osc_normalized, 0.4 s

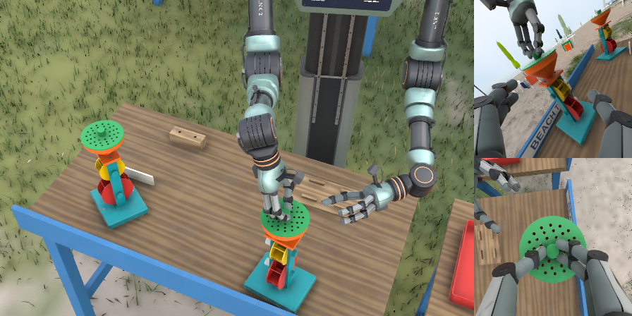R 627 -113 1084, 14 30 -94, 93 -36 2, 13, tips 0 -18 145, 12 12 146, -12 12 147. L 552 15 1019, 42 -90 -10, -78 -30 -55, 110, tips 0 64 145, 12 -62 147, -12 -63 147. Base. Camera 1485 -106 2153, -69 -10 -72, -13 99 -1

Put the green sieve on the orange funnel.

[0.000, 0.001, -0.009, 0.000, 0.000, 0.000, 0.81, 0.000, -0.059, 0.023, 0.000, 0.048, 0.018, 0.000, 0.042, 0.013, 0.000, 0.000, 0.000, 0.000, 0.000, 0.000, -0.74, 0.000, 0.000, 0.000, 0.000, 0.000, 0.000, 0.000, 0.000, 0.000, 0.000, 0.000, 0.000]
